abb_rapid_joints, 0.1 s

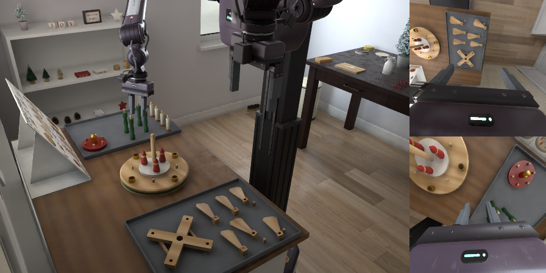R joints 91 55 -123 113 -52 -14 -72, 418 -220 158, 12 8 -99, 57 -82 0, 36. L joints -8 133 7 111 -69 38 124, 414 399 454, 0 0 -100, 0 100 0, 110. Torso joints 909. Base. Camera 884 911 747, -49 -71 -50, -83 56 2
T_ROB_R: MoveAbsJ [91.0,55.0,-122.6,112.6,-51.6,-14.1,-71.9], vmax, fine, tool0;
T_ROB_R: g_MoveTo 36.3;
T_ROB_L: MoveAbsJ [-7.9,133.4,6.9,110.5,-68.6,38.3,124.0], vmax, fine, tool0;
T_ROB_L: g_MoveTo 110.0;
Set_torso [908.7];
Set_base [0.0,0.0,0.0];

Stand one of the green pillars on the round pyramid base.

T_ROB_R: MoveAbsJ [92.3,56.5,-123.4,107.9,-55.8,-9.0,-77.2], vmax, fine, tool0;
Set_base [0.1,0.0,0.0];
